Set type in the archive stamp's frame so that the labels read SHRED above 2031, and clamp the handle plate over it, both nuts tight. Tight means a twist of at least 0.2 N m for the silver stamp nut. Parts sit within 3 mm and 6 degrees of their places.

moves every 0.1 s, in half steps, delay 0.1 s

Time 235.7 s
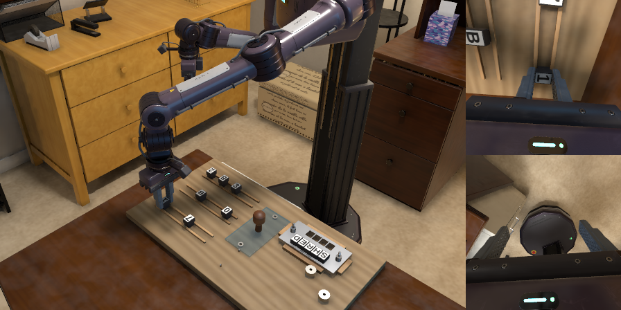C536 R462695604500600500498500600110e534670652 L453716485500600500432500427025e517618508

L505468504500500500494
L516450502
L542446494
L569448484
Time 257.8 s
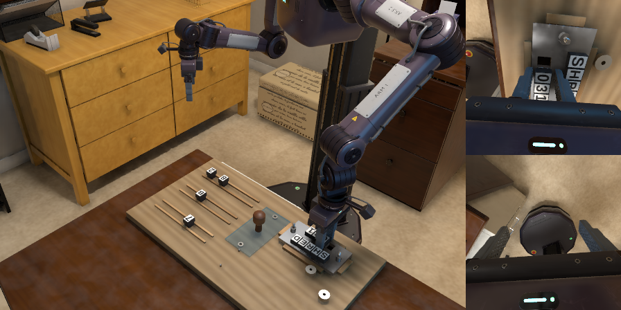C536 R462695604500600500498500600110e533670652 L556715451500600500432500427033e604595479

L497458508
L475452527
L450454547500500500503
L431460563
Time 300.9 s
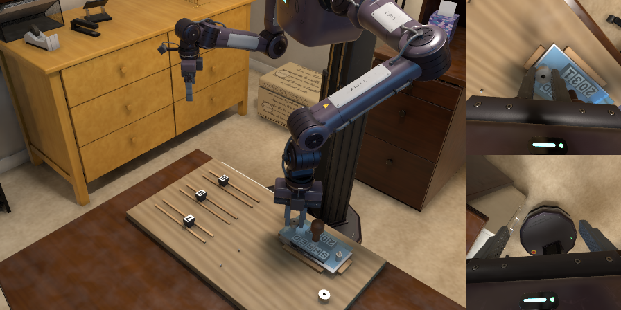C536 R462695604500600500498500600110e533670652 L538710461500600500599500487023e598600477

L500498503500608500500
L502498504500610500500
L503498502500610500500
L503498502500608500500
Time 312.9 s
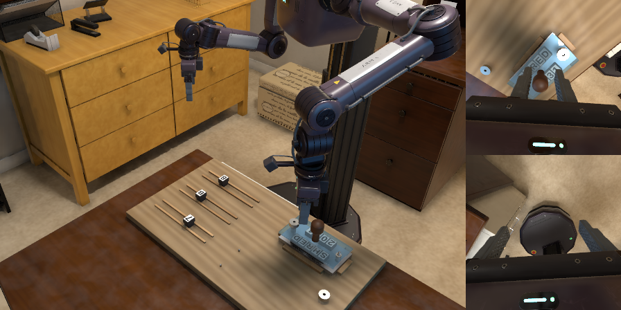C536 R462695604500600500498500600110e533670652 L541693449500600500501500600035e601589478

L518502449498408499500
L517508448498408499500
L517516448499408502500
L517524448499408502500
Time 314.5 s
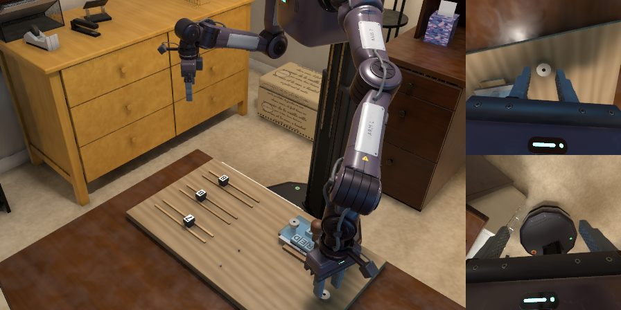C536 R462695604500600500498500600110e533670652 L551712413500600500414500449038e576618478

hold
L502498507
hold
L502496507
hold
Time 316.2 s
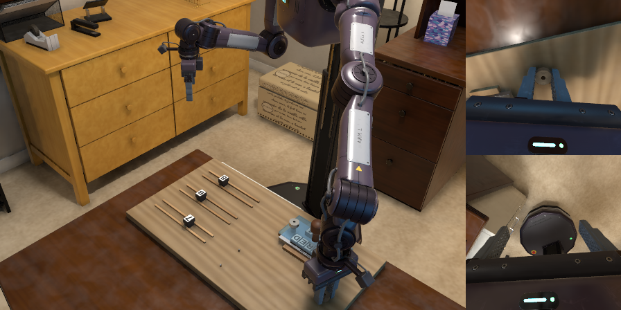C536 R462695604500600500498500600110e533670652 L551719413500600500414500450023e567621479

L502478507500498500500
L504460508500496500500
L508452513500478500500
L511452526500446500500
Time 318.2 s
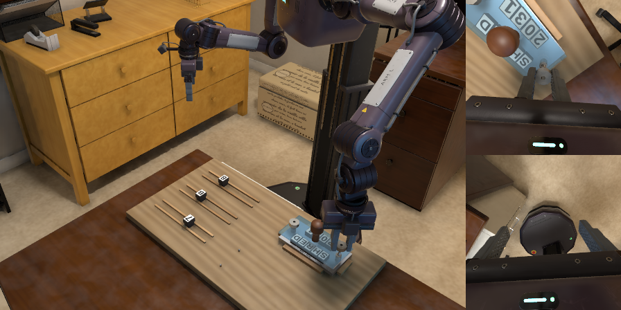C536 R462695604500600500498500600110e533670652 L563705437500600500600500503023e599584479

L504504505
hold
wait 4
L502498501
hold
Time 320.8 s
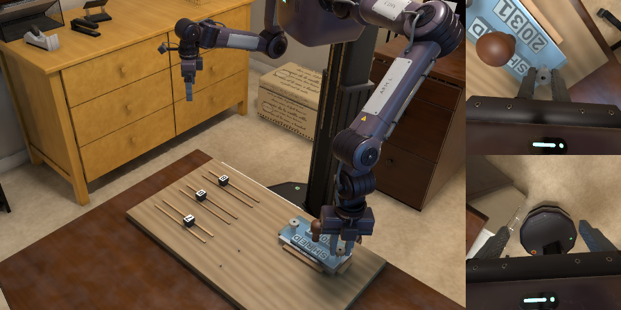C536 R462695605500600500498500600110e533670652 L563710438500600500599500489023e600588478

L502500501500592500500
L500500503498592499500
L500500503497592500500
L500500503500592500500
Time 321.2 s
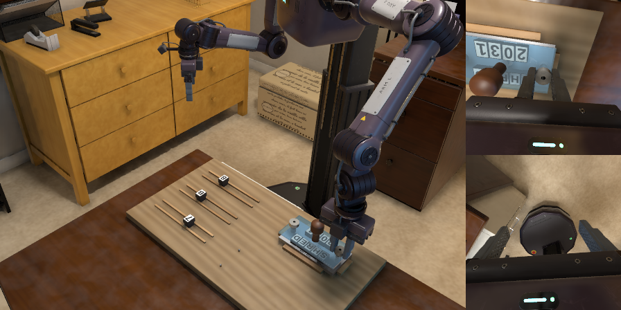C536 R462695604500600500498500600110e533670652 L563710437500600500570500428023e599587478

L500500503500592500500
L500500503499592502500
L500500503500590500500
L500500503500590500500
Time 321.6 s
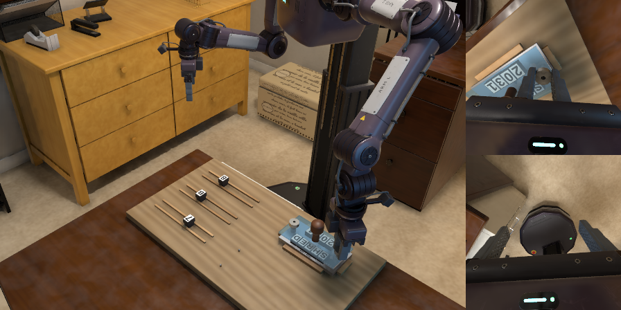C536 R462695604500600500498500600110e533670652 L563710437500600500506500400023e598586478

L500500503499592502500
L500500503500592500500
L500500503500590500500
L499500504499590502500
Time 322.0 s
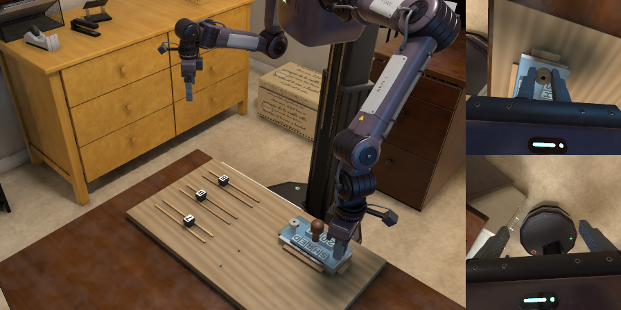C536 R462695604500600500498500600110e533670652 L563710437500600500440500420023e596585477

L499500504499590502500
L499500504500590500500
L501500506500592500500
L502500504499592502500
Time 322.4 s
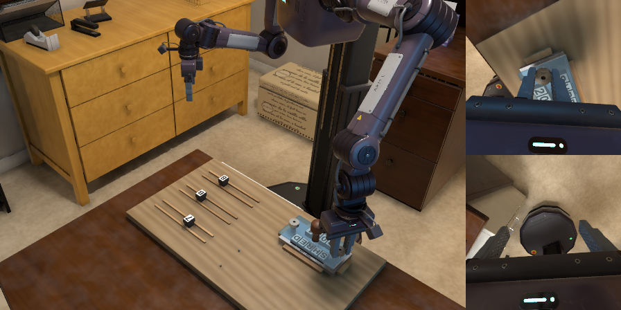C536 R462695604500600500498500600110e533670652 L563710437500600500403500477023e593582477

L502500504499590502500
L502500504500590500500
L502500504500590500500
L502500504500590500500
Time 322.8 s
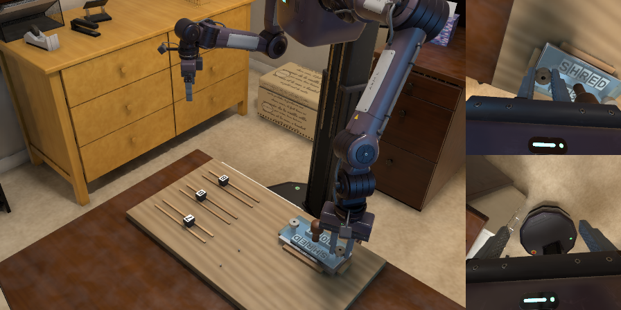C536 R461695605500600500498500600110e533670652 L563710437500600500411500546023e588579477

L502500504500590500500
L502500504500590500500
L502500504500590500500
L502500504500592500500
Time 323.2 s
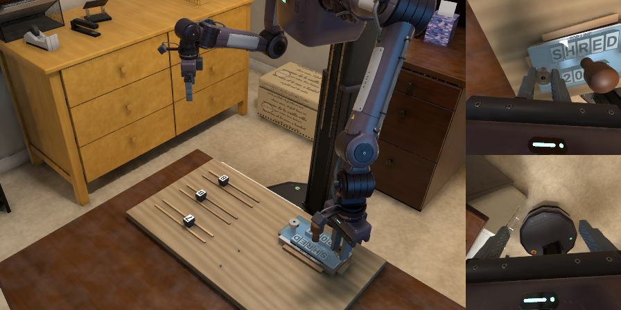C536 R462695604500600500498500600110e533670652 L562710437500600500462500592023e581576476

L502500504500592500500
L503500502500590500500
L503500502498586499500
L503500502498558499500
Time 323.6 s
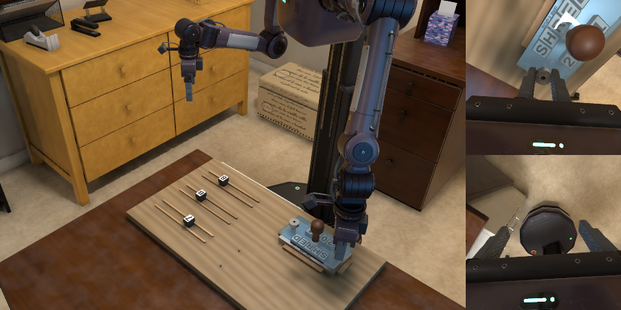C536 R462695604500600500498500600110e533670652 L562710437500600500523500597023e572574477

L503500502500522500500
hold
hold
L502498501500500500500
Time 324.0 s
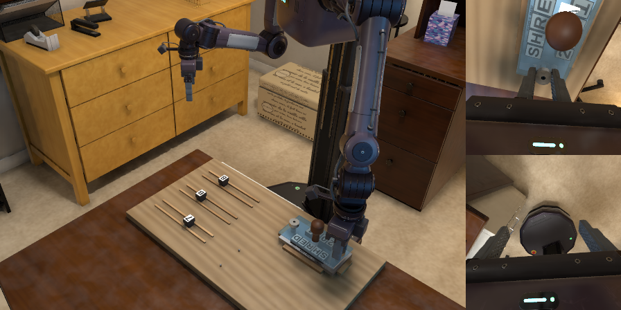C536 R462695604500600500498500600110e533670652 L563710437500600500555500583023e569574477

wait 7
L500498503500500500510
hold
hold
hold
hold
hold
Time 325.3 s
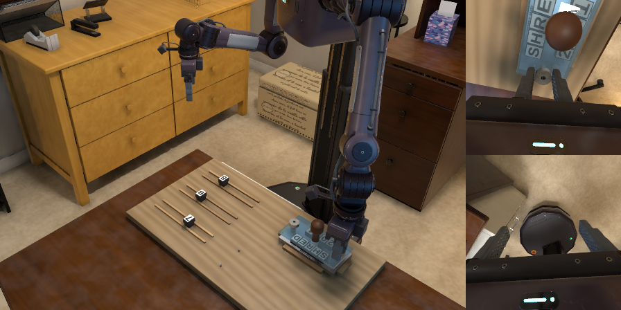C536 R462695604500600500498500600110e533670652 L563710437500600500555500583033e569574477

L502498501500494500500
L503498502499456502500
L502498504499414502500
L502498504500394500500
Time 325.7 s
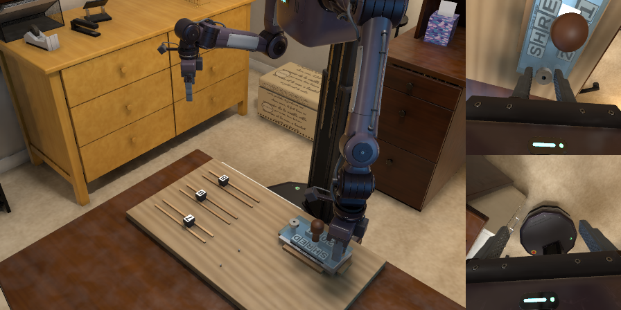C536 R461695604500600500498500600110e533670652 L563710437500600500549500587033e571574477

L502498501500390500500
L502498501500390500500
L500496503500390500500
L500496503500390500500
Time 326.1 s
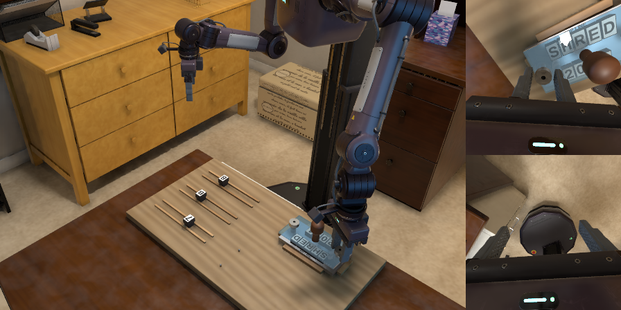C536 R462695604500600500498500600110e533670652 L563710437499600500461500592033e583576476

L503496502500390500500
L503496502500392500500e529520501
L500496503500392500500
L502498504500390500500
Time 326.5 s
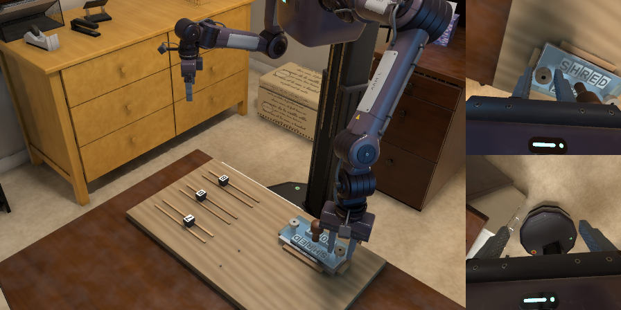C536 R462695604500600500498500600110e533670652 L563710437499600500405500531033e591580477

L502498504500390500500
L502496504500390500500
L502496504500390500500
L502496501500390500500
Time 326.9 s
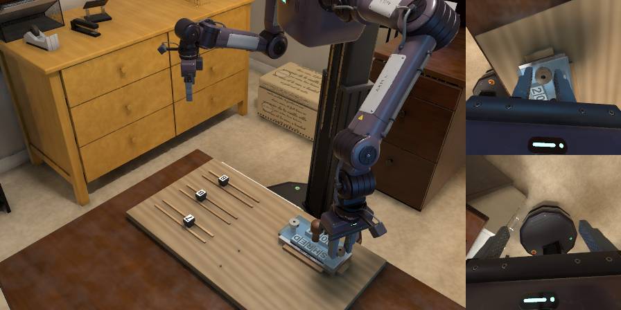C536 R462695604500600500498500600110e533670652 L563710437500600500414499449033e596584477

L500498503500392500500
L502498504500392500500
L503496502500390500500
L503496502500390500500
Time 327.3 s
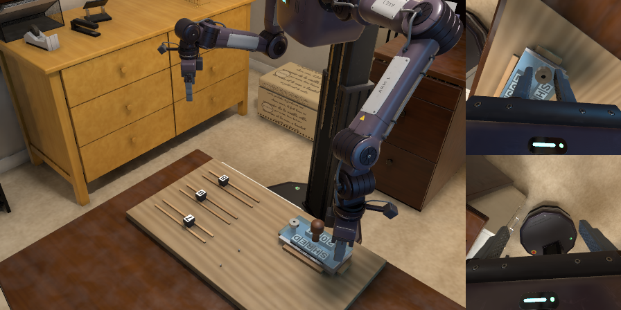C536 R462695604500600500498500600110e533670652 L563710437500600500482500402033e598586478

L500496503500390500500
L500496503502390501500
L500498503499396502483
L502498504500430500500
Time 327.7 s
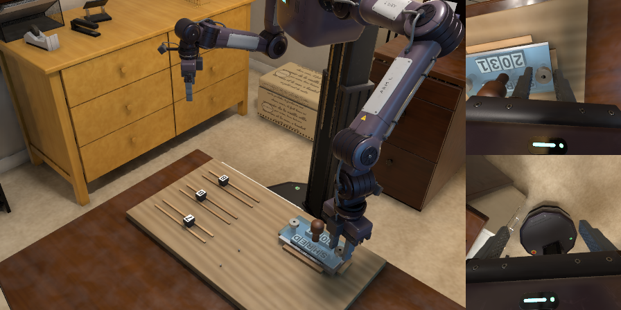C536 R462695604500600500498500600110e533670652 L563709437500600500562500422033e600588478

L500496503500472500500
L502496501
hold
hold
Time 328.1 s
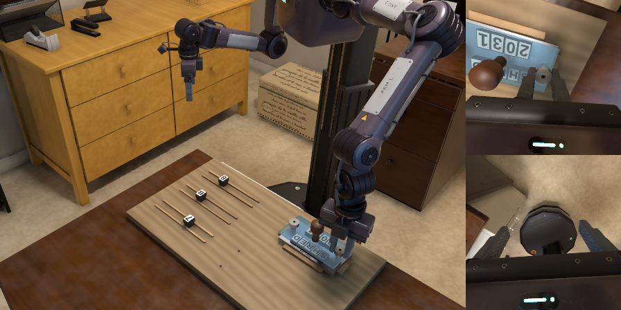C536 R462695604500600500498500600110e533670652 L563709437500600500584500446023e600588478

hold
L502498504500500500492
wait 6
L502498504500550500500
L502498504500598500500
L502498504500612500500
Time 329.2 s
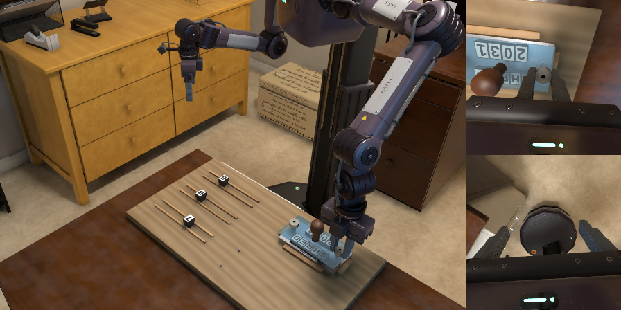C536 R462695604500600500498500600110e533670652 L563709437500600500566500425023e600587478

L502498504500614500500
L502498504500614500500e490494497
L502498504500614500500
L502498504500614500500
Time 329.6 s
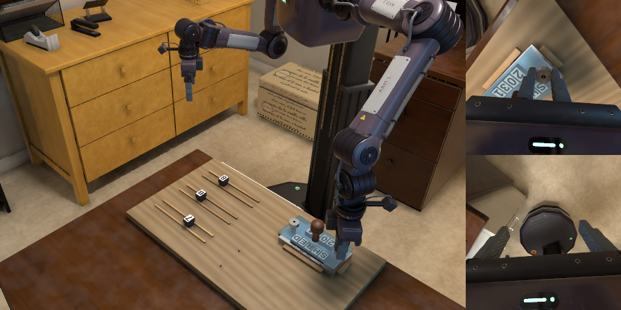C536 R462695604500600500498500600110e533670652 L563709437500600500485500401023e598586478

L502498504500614500500
L502498504500614500500
L502498504500614500500
L502498504500614500500
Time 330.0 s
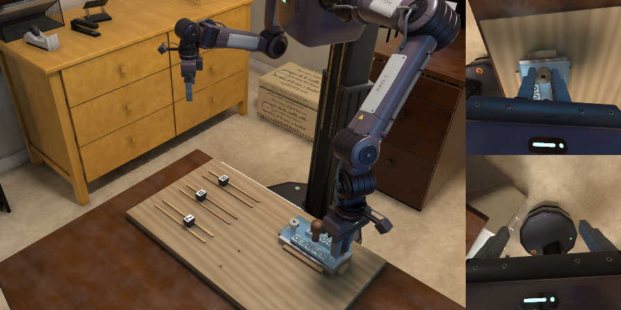C536 R462695604500600500498500600110e533670652 L563709437500600500414500449023e596584477

L502498504500614500500e475484497
L502498504499614502500
L502498504500614500500
L502498504500614500500
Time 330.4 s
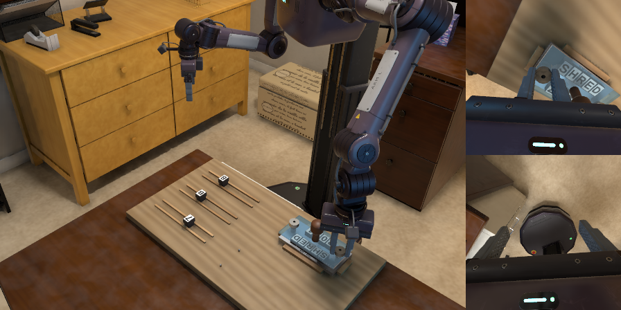C536 R462695604500600500498500600110e533670652 L563710437500600500406500534023e591580477

L502498504499614502500
L502498504500614500500
L502498504498614499500
L502498504500614500500e444486501
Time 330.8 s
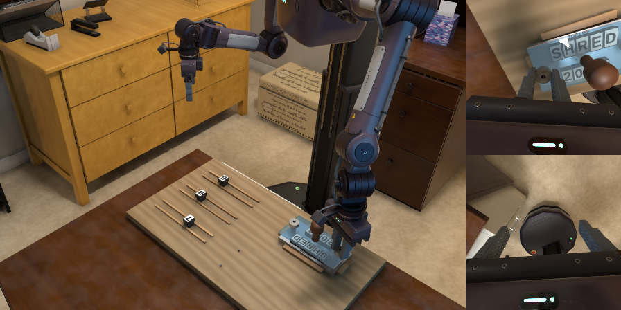C536 R462695604500600500498500600110e533670652 L563710437500600500467500594023e583576477

L502498504500614500500
L502498504498614499500
L500498503500606500510
L502498504500566500500
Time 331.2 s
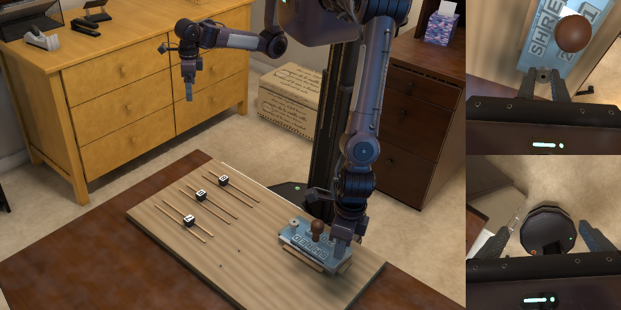C536 R462695604500600500498500600110e533670652 L563710437500600500552500586023e571573477

hold
hold
hold
hold
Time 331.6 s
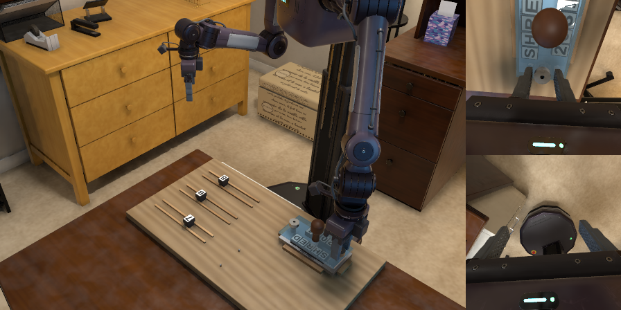C536 R462695604500600500498500600110e533670652 L563710438500600500567500574033e567573478

L500498500498492499500
L500498500500454500500
L500496500499412502500
L502496501499394502500
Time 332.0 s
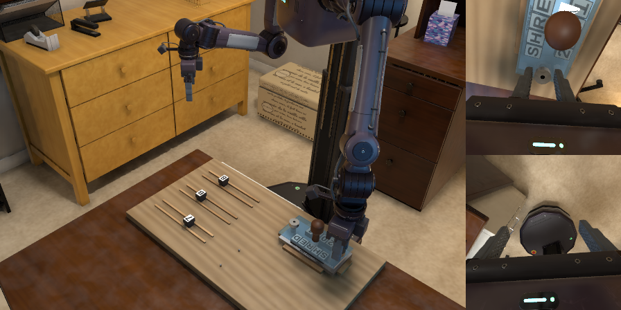C536 R461695604500600500498500600110e533670652 L563710438500600500546500589033e569573477

L500498503500392500500
L500498503500392500500
L500498503500392500500
L500498503500392500500e536518499
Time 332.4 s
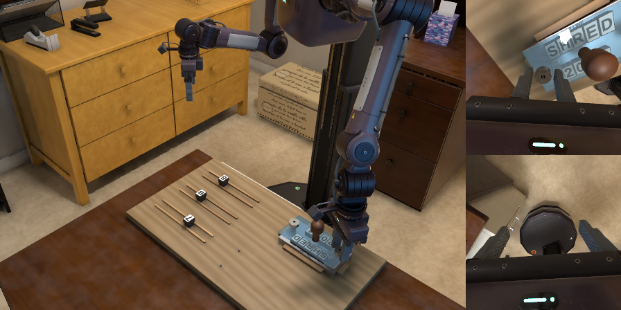C536 R462695604500600500498500600110e533670652 L563710438500600500464500593033e581575477

L500496503500392500500
L502496504500392500500
L503498502500392500500
L502498501500392500500
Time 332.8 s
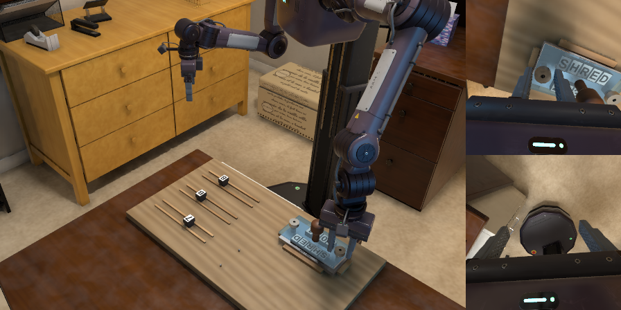C536 R462695604500600500498500600110e533670652 L563710438500600500407500536033e590579477

L502498504500392500500
L502498504500392500500
L502496504500392500500
L502496504500392500500
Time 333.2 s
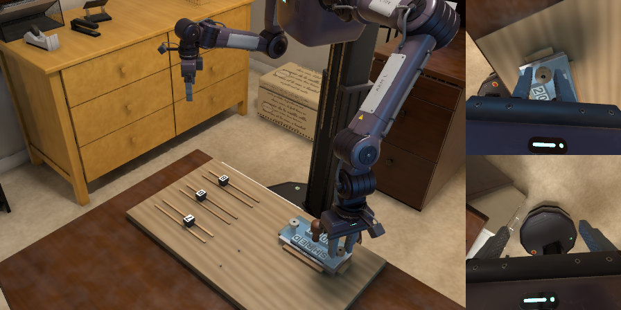C536 R462695604500600500498500600110e533670652 L563710438500600500411500454033e596583477

L500498503500392500500
L500498503500392500500
L503498502500390500500
L503498502500390500500
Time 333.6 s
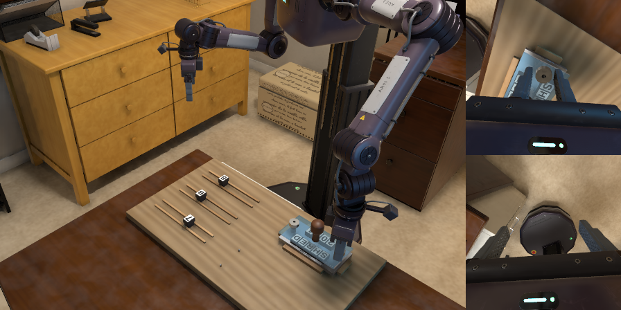C536 R462695604500600500498500600110e533670652 L563710438500600500475500403033e598586478

L500498503500392500500
L500496503500392500500
L503496502500392500500
L500498503499392502500
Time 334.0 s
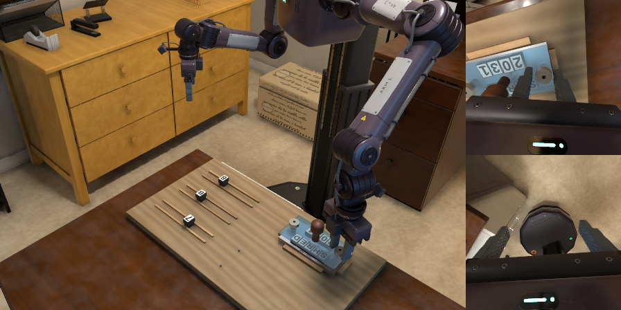C536 R462695604500600500498500600110e533670652 L563710438500600500556500417033e599587478

L500498503499392502500
L500498503500392500500
L502498501502398501483
L503498502500434500500
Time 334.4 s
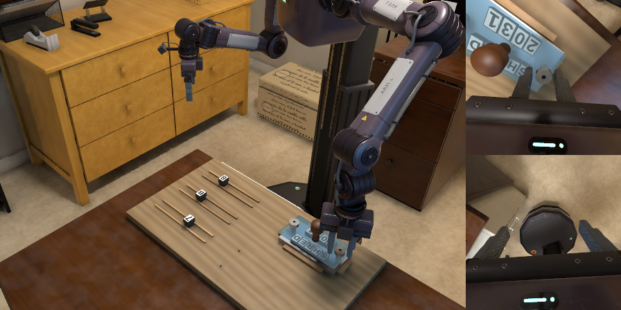C536 R462695604500600500498500600110e533670652 L562710437500600500599500486033e600588478

L502498504500476500500
hold
hold
hold
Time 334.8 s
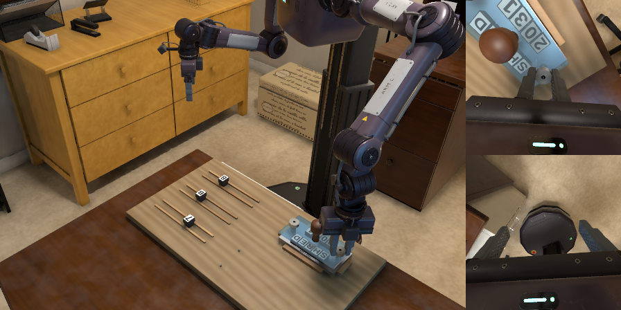C536 R462695604500600500498500600110e533670652 L563710438500600500600500506023e601588478

hold
L500496503500500500492
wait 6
L499494502500546500500
L499496502500594500500
L500496503499608502500
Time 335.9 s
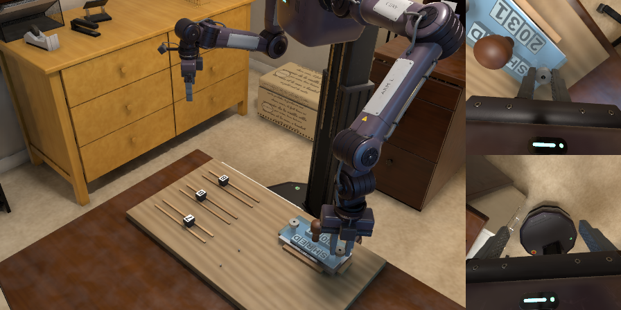C536 R462695604500600500498500600110e533670652 L563710437500600500598500481023e600589478

L500496503499608502500
L500496503500610500500
L500496503500610500500
L500496503499610502500
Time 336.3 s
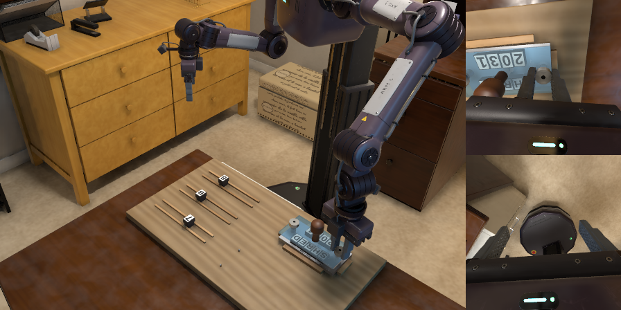C536 R462695604500600500498500600110e533670652 L563710437500600500551500414023e600588478

L500496503499608502500e491490498
L500496503500608500500
L499494504500608500500
L499496504499608502500
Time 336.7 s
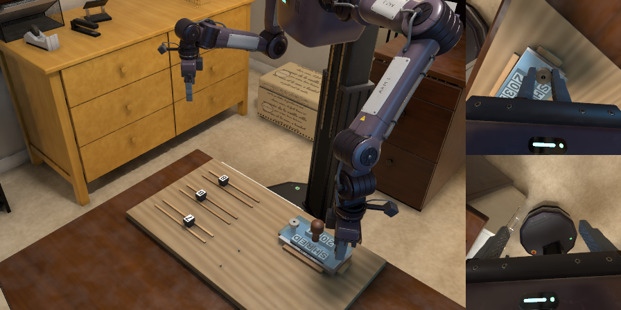C536 R462695604500600500498500600110e533670652 L563710437500600500470500405023e598586478

L500496503499610502500
L500496503498610499500
L500496503498610499500
L500496503499608502500e480482497
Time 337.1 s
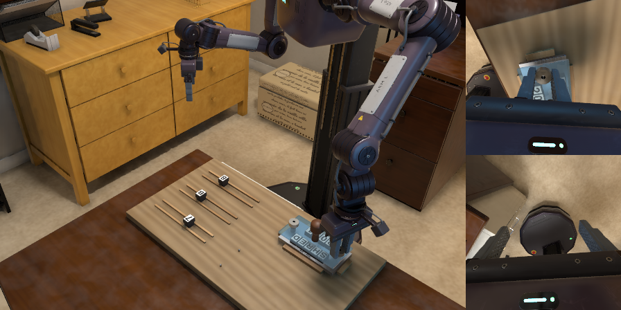C536 R462695604500600500498500600110e533670652 L563710437500600500409500460023e596585477

L502494504499608502500
L502496504500610500500
L500496503500610500500
L500494503499608502500
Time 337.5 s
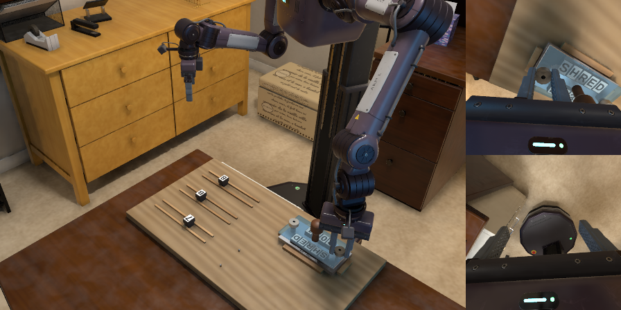C536 R462695604500600500498500600110e533670652 L563710437500600500409500542023e591581477

L500496503499608502500
L502496501500608500500
L503494502500608500500
L503494502500608500500
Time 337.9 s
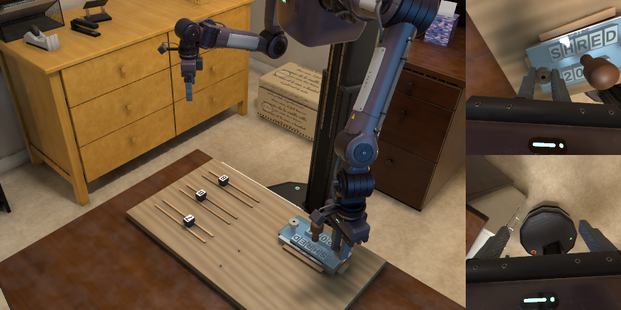C536 R462695604500600500498500600110e533670652 L562710437500600500460500592023e583576476

L502496501500608500500
L503496502500608500500
L503496502498602499510e445496504
L502496501498562499500
